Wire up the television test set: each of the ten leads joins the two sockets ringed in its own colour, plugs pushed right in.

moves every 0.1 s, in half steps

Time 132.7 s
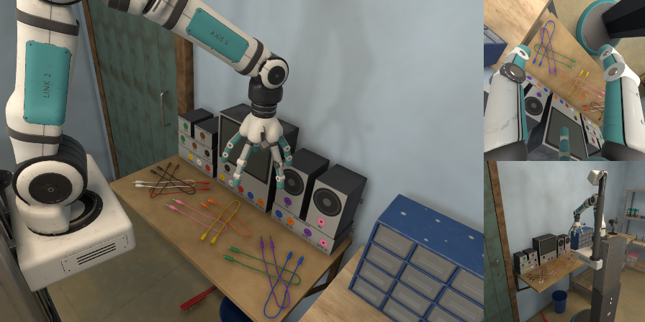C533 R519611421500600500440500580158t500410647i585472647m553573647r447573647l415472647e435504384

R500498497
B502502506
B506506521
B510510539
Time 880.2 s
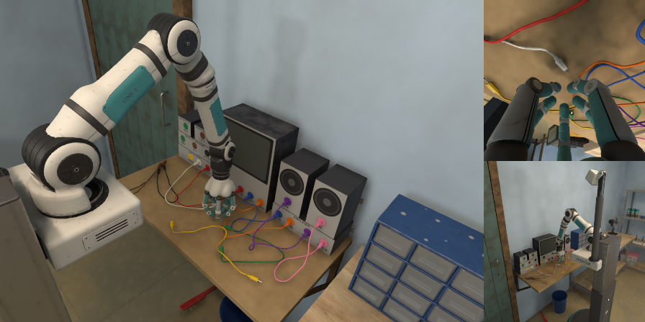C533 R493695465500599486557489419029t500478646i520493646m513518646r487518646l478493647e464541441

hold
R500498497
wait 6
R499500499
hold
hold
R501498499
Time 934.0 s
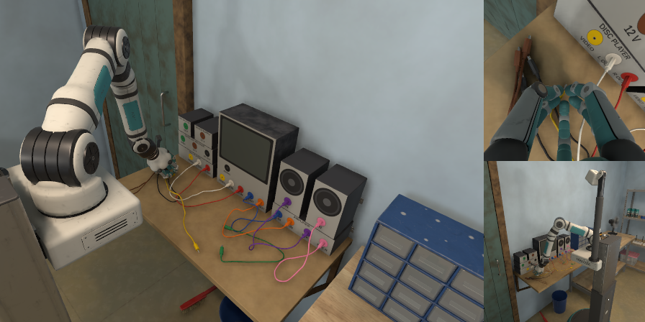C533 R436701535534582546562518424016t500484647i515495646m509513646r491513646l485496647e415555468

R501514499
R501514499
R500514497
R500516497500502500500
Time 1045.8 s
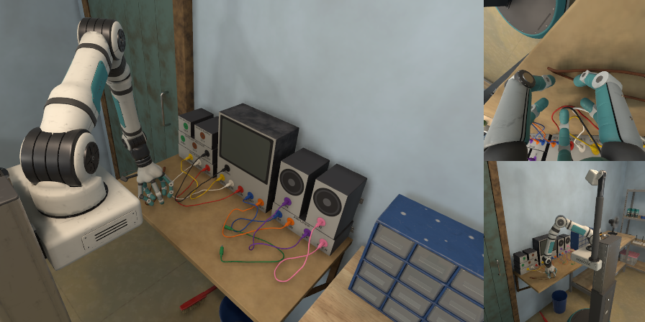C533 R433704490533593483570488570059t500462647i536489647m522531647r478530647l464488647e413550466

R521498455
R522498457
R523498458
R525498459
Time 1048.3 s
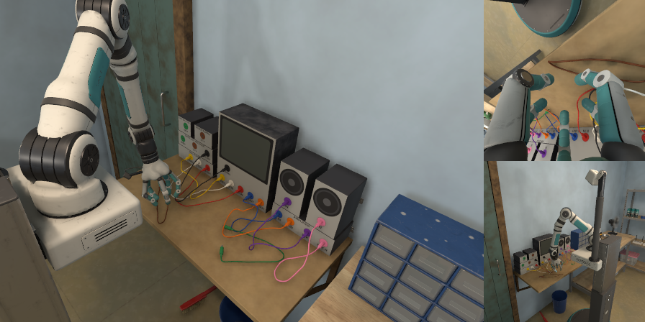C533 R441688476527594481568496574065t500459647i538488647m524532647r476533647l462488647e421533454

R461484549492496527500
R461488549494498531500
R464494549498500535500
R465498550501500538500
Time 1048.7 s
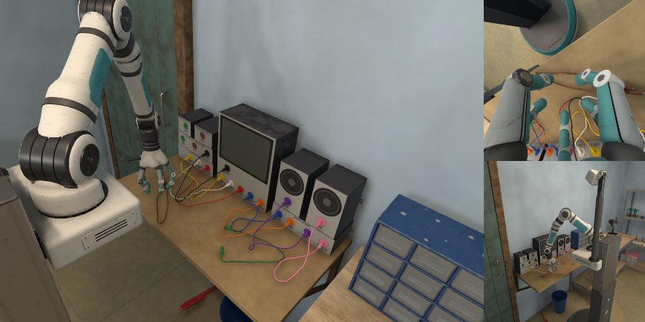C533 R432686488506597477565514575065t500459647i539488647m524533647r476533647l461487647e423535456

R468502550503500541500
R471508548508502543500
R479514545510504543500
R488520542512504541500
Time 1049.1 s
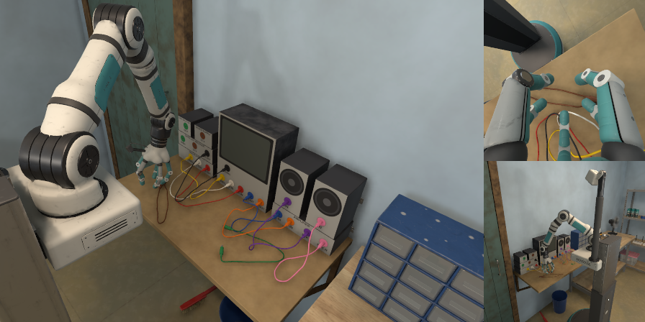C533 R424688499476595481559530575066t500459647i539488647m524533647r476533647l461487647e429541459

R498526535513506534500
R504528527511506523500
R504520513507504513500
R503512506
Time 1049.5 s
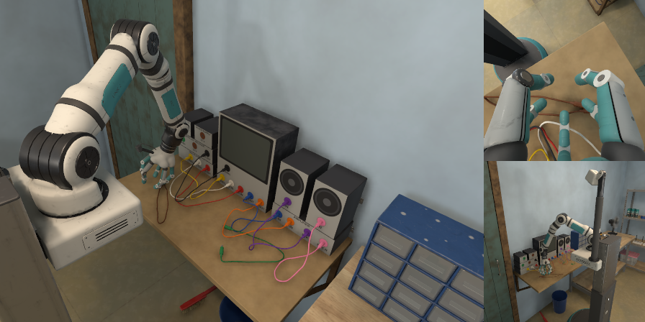C533 R424693506458590488555535576066t500459647i539488647m524533647r476533647l461487647e436549463

hold
hold
hold
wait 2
R499506499
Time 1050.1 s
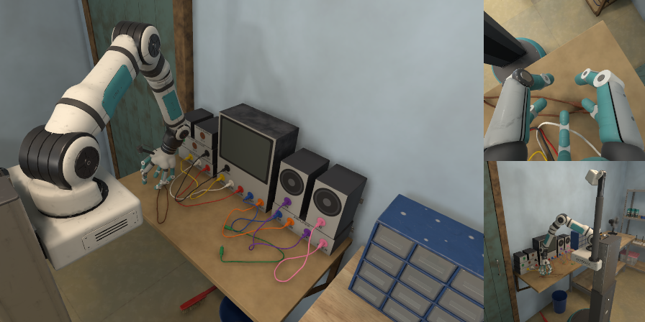C533 R424694507458590489555535576066t500459647i539488647m524533647r476533647l461487647e436550463

R496516499
R494524500
R497526500
R499522499
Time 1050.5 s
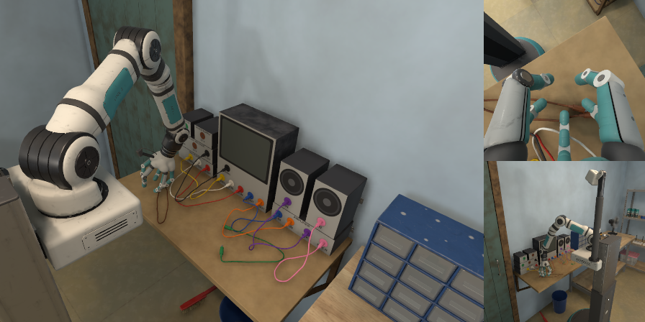C533 R423699507458590489555535575066t500459647i539488647m524533647r476533647l461487647e436554465

R500518497
R500512497
R500508497
hold
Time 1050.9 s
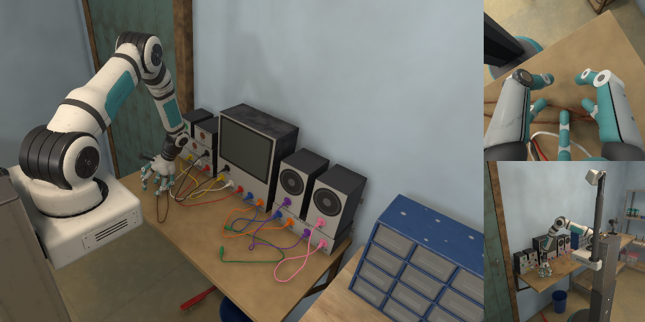C533 R423703507458590489555535576066t500459647i539488647m524533647r476533647l461487647e436557466

hold
hold
R497498497
R493498498
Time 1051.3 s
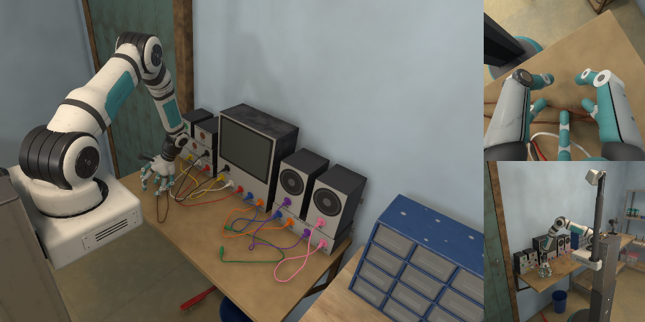C533 R422703507458590489555535575066t500459647i539488647m524533647r476533647l461487647e436557466

R486498500
R477498500
R470498498
R466498497
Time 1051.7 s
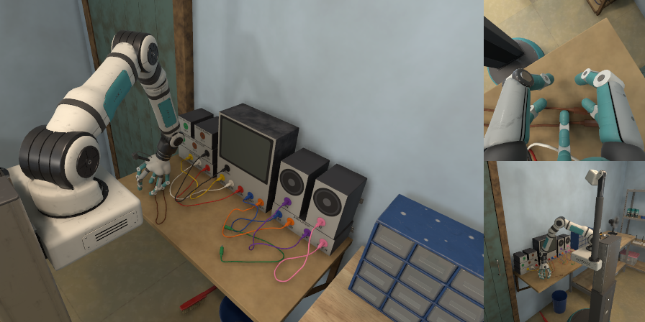C533 R417703508458590489555535575065t500459647i539488647m524533647r476533647l461487647e433557467

R465498495
R463498494
R465498492
R465498489
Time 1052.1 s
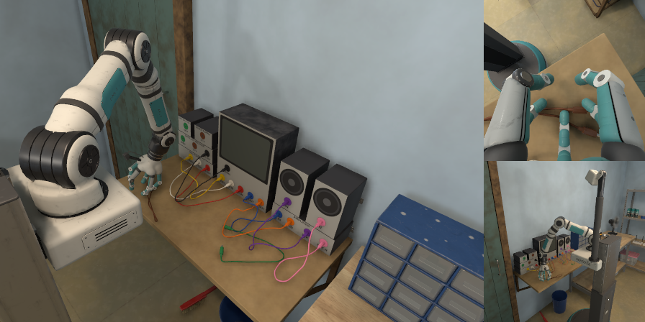C533 R409703507458590489555535575065t500459647i539488647m524533647r476533647l461487647e429556467

R466498488
R468498487
R473498487
R479498490
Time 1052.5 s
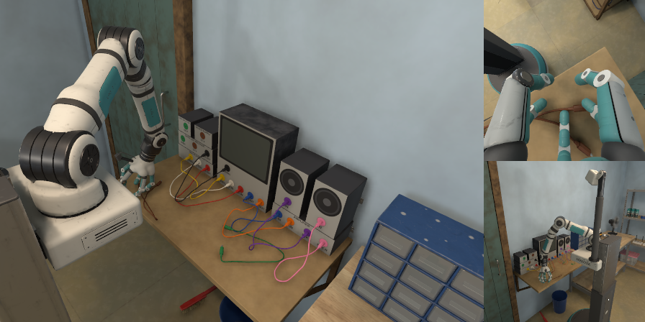C533 R403703504458590489555535575066t500459647i539488647m524533647r476533647l461487647e424554467

R487498493
R494498494
hold
hold
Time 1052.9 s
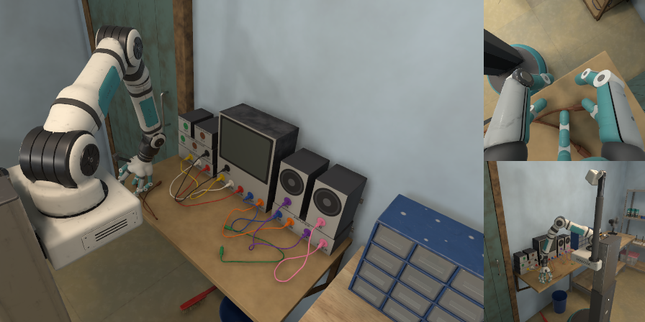C533 R401703504458590489555535576066t500459647i539488647m524533647r476533647l461487647e423554467

hold
R501494499
R503490500
R504478501
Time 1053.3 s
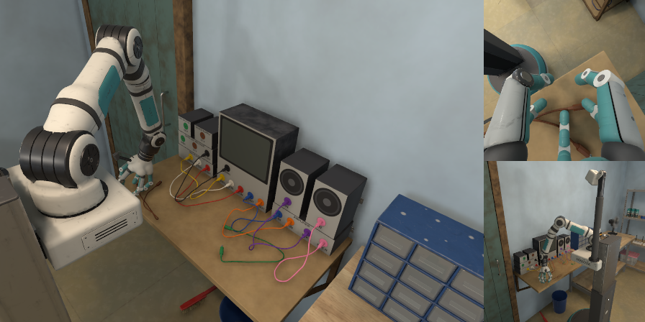C533 R402702504458590489555535576066t500459647i539488647m524533647r476533647l461487647e423553467

R507466504501502499500t500502500i498500500m499498500r501498500l502501500
R515460513504512493500t500506500i495502500m497495500r503495500l505502500
R526460522507524487500t500509500i492503500m495493500r505493500l509503500
R533462523509536480500t500511500i490503500m494491500r506491500l510503500
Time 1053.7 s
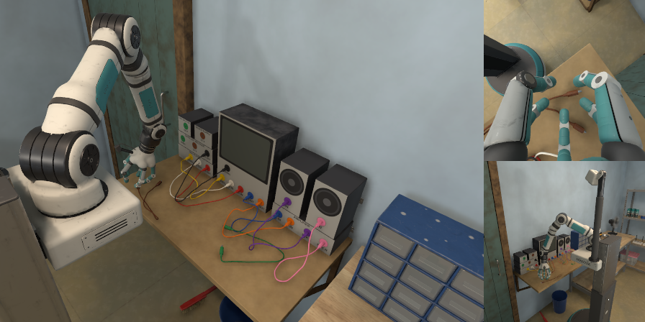C533 R406693509463593498567528569053t500466647i533490647m520528647r479528647l467490647e424546463

R534466520510546476500t500511500i489503500m493491500r507491500l511503500
R525474512512552475500t500511500i488504500m493490500r507490500l511503500
R521482505513554476500t500511500i488504500m493490500r507490500l512504500
R518490499513552479500t500506500i492503500m496495500r505493500l506502500
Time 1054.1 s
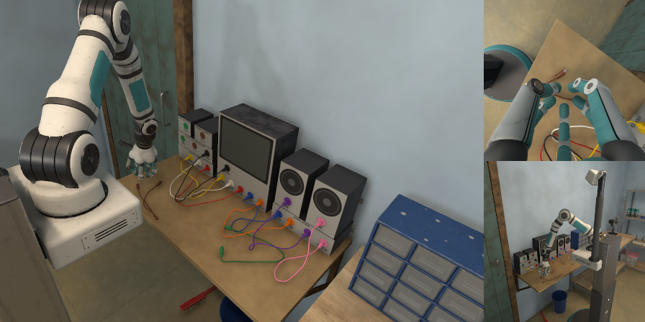C533 R413689512484597517592509538026t500480647i520494647m513517647r487517647l480493647e420537457

R516494496515552480500t500506499i494502499m496495499r504495499l506502499
R510498493516550482500t500504498i495501497m497496497r503496497l505502497
R510500490519550485500t500511494i485505491m490486491r509487491l516505491
R510504487517544489500t500501500i499500500m499499500r501499500l502501500
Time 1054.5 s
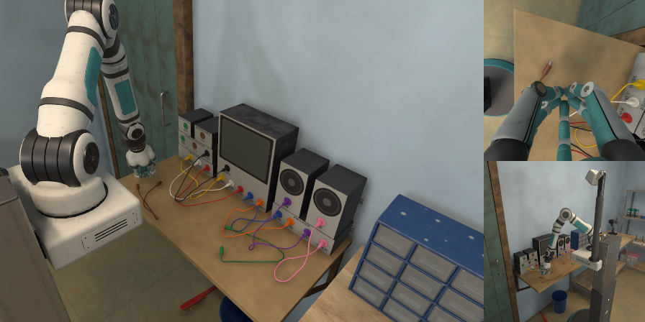C533 R416689512505595531600495501007t500488644i511496643m507509643r493509643l489496643e414534455

R507506487517536492500t500505497i492503496m495493496r505493496l508503496
R507506487520536495500
R506506486524540496500t500497502i503499502m502503502r498503502l497499502
R506508483528542498500t500498501i502500501m501501501r499501501l499500501
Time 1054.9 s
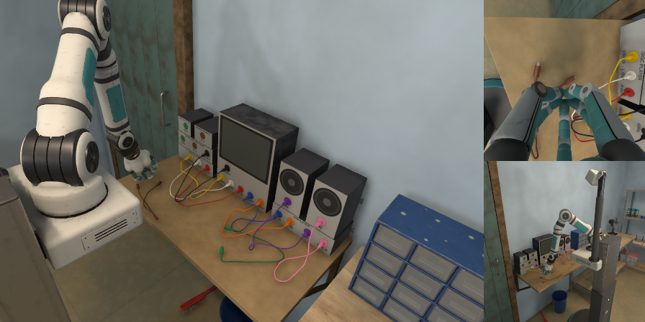C533 R418690510519588543596494471010t500486645i512496644m507510645r493510644l488496644e409536456

R506510483533542499500t500499501i501500501
R505514482535540505500t500498501i503499502m502503502r498503502l497499502
R500516480535536508500m502502502r498502502
R499516482534530509500
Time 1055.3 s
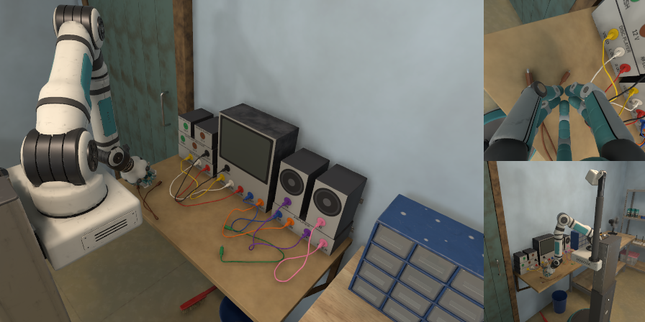C533 R418693507530576557583509445015t500484646i514495646m509512646r491512646l486495646e403543461

R496518479530524510500t500500501
R495516480522516509500
R495512486514508506500
R496506493506504503500
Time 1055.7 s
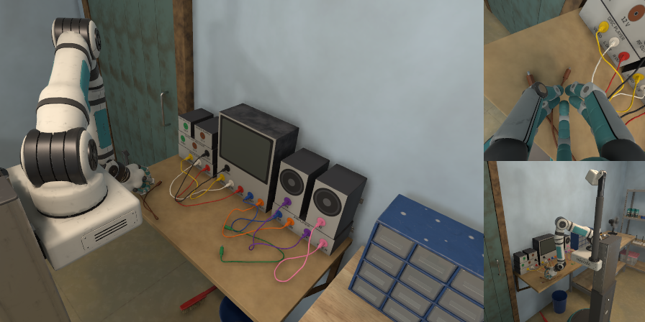C533 R417696504532570564576522439016t500485647i515495647m510513647r490513647l485495647e398551464

R499502496
hold
hold
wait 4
R505498509
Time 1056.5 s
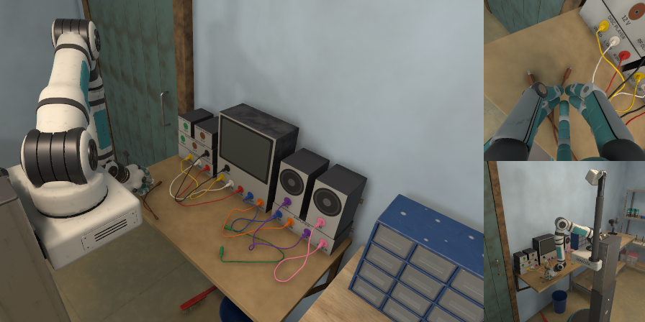C533 R417697504532570564576522439016t500485647i515495647m510513647r490513647l485495647e397551465

R511500520501498499500
R514502526
R515502524501498501500
R515502527501498501500
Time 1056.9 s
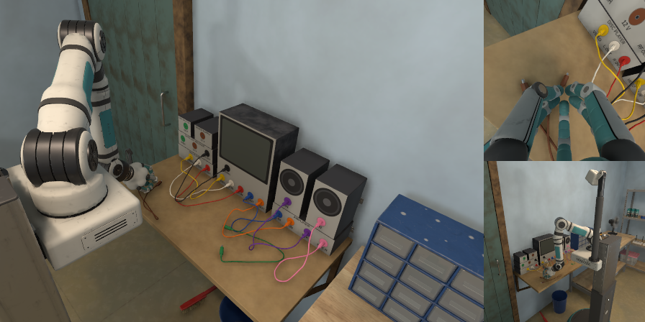C533 R420697509531569565577522440016t500485647i515495647m510513647r490513647l485495647e401552466

R515504527500496500500
R515506527
R515508524500498500500
R512508521
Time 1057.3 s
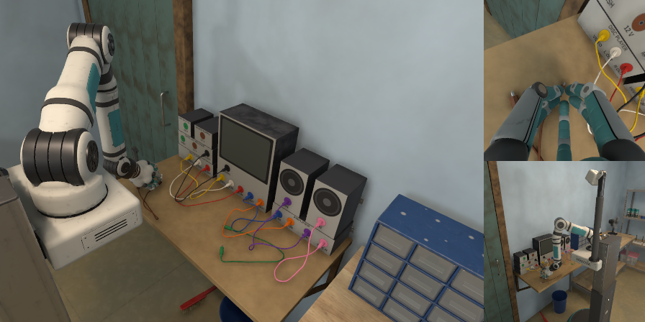C533 R423699516530569566578522441016t500485647i515495647m510513647r490513647l485495647e405554467

R510510516500498500500
R507510510
R503512503
R500514500
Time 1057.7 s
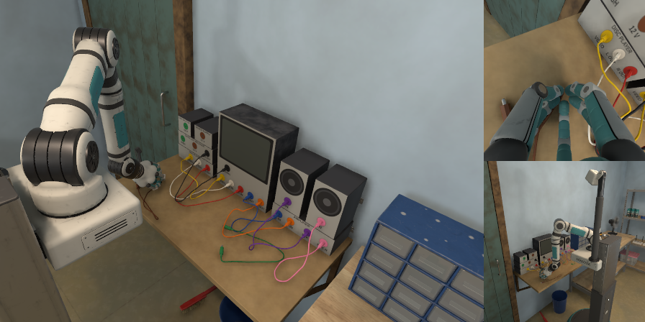C533 R425702519529569566578522442016t500485647i515495647m510513647r490513647l485495647e407557469

R499514499
R500514497
R500516497
R500512497l499503500
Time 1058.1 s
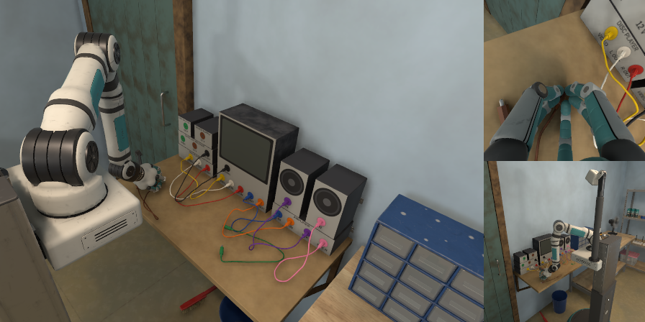C533 R425705519529569566578522442015t500485647i515495647m510513647r494513646l487492646e407560470

R500510497r495499501
Rm499500500l497504501
R501506499r493500502l496505501
R501506499r492500503l495505502
Rr491500503l495506502
Rl494506502
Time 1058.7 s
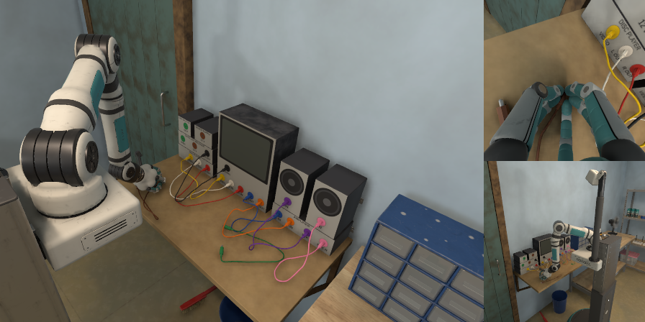C533 R425706519529569566578522442015t500484647i515495647m510513647r496514645l488492646e407561470

R501508499r490499503l494507502
Rr489499503
R500510497l493508502
Rr488499503l492508502
Rr487499503l491509502
R503510497r486499503
Rr486498503l490510503
R503510497500500500500r485498503
Rr484498503l489511503
R501510496l489511503
R501504496r483497504l488512503
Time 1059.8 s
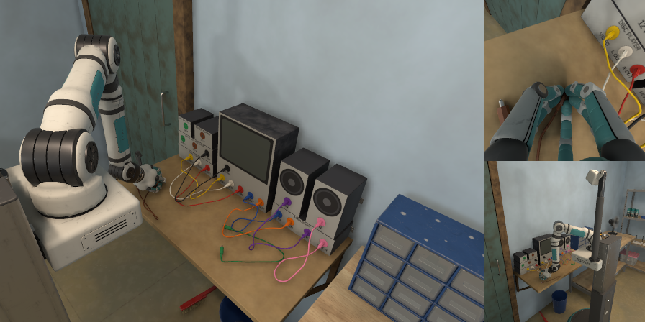C533 R424706519529569566578522442016t500485647i515495647m510513647r495515646l487493646e407561470

R501498496r483496503
R501488496r483495502l489512502
R501480496r484494501
R506466500500504500500r487493500l495511500
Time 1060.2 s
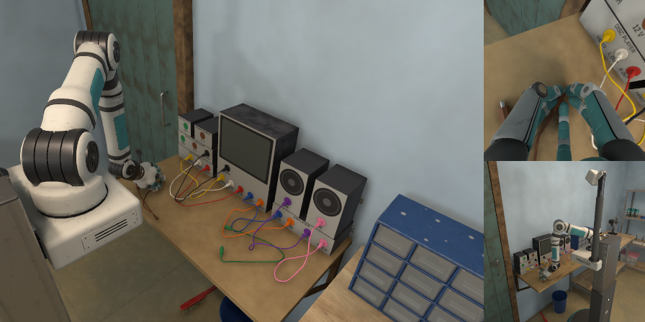C533 R425703520529569566578522442021t500484647i515495647m509513647r484517650l477496650e407558469

R513452510500508500500r492491498l500510498
R525440526500512500500r497488496l505510496
R537436539501518501500r499486495l508510495
R544438549503520500500r501485494l511510494
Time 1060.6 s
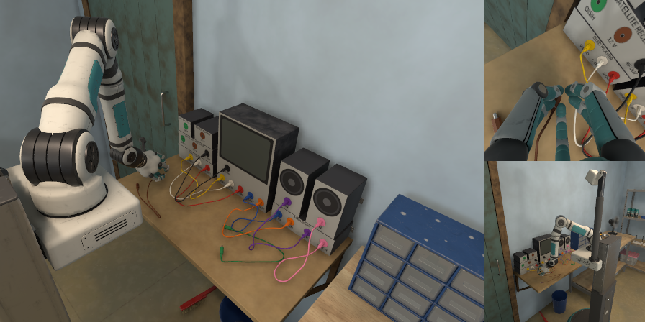C533 R430691525535569563573523435023t500484647i515495647m509513647r479518651l473497651e410548465

R548444553501520499500r503484493l512510494
R548450556501520499500r505483492l514510493
R551456556501520499500r506482492l514509493
R553464558501518499500r506483491l513509492
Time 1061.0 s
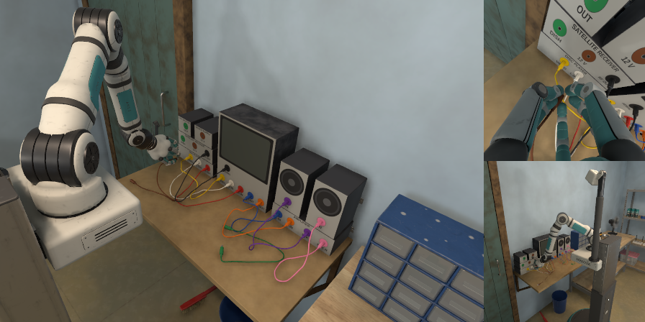C533 R441680538545568558562523425020t500484647i515495647m509513647r483516649l481494649e414543462

R551474556500514500500r507483491l512510492
R544486546500510500500r507484491l509512493
R537492536501508499500r507485492
R524496522l503512497
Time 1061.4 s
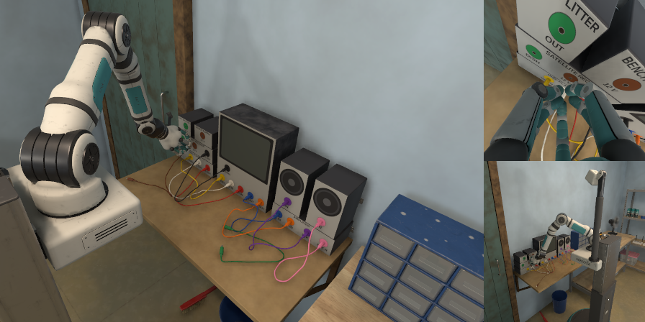C533 R451677549550568554555523420015t500485647i515495647m509513647r488509645l492498642e418546464

R510498507r502499499l496501503
R503498500r502502501l493498504
Rr502503501l492497504
hold
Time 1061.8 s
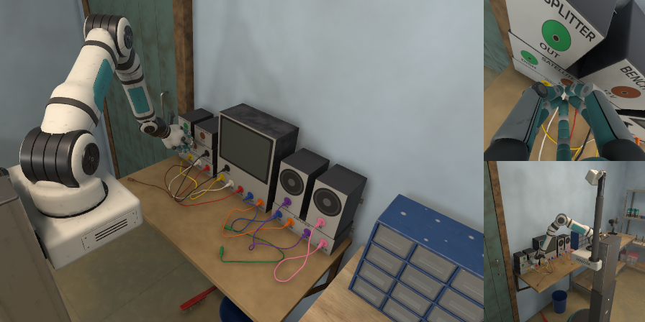C533 R453677551550568554555523420015t500485647i515495647m509513647r490511646l488496645e419547464

Rr501501500
Rr500501500l499500500
hold
hold
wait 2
